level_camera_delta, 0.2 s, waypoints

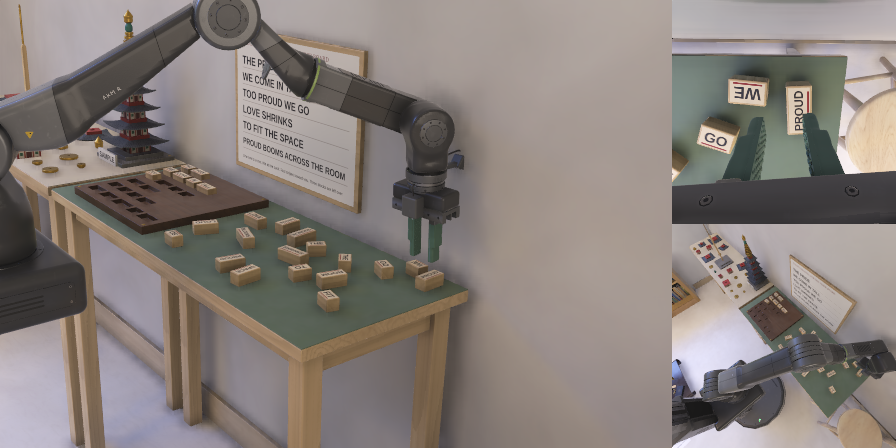R 170 521 1324, 5 100 5, 71 0 -70, 30. Base. Camera 1324, 1 34 94, 100 -3 0

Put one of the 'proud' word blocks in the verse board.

R511504491500505499500 B500500500
